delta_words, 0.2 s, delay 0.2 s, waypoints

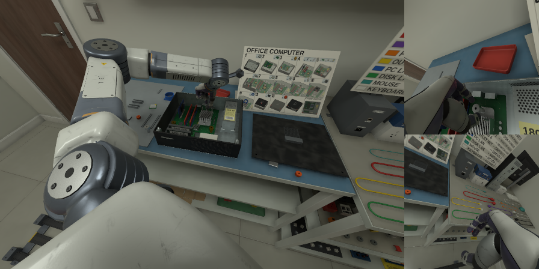R 453 320 -9, 0 100 0, 71 0 70, 37, tips 15 20 124, 24 73 125, 6 73 125, -10 40 66, -22 39 60. L 29 428 585, 0 100 -1, 39 -1 -92, 12, tips 15 -28 124, 15 -66 125, 6 -44 65, -10 -42 58, -22 -41 53. Base. Head 45 48. Camera 507, 0 74 67, 100 0 0

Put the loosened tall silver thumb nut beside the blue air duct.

R right 0 ccw 1 open 1t500500500i500500500m500500500r500500500l500500500 L left 1 down 1 cw 53 open 1t500501500i500499500m500501509r500503506l500501505 B500500500 E499500
